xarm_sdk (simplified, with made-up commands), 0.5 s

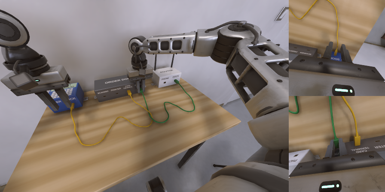R 502 -164 38, -2 -1 -100, -1 100 -1, 14. L 428 140 108, 0 0 -100, -1 100 0, 26. Base. Head -22 40. Camera 117 -32 336, 71 -28 -64, -37 -93 0
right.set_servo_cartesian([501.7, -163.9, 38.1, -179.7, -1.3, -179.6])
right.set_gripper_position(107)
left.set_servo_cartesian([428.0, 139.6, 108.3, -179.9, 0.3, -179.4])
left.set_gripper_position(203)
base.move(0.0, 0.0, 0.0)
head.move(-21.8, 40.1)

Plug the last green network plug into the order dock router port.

right.set_servo_cartesian([516.0, -163.7, 38.1, -179.9, 0.0, -179.6])
right.set_gripper_position(0)
left.set_servo_cartesian([429.2, 139.9, 107.2, -179.9, 0.2, -179.4])
base.move(0.1, 0.0, 0.0)
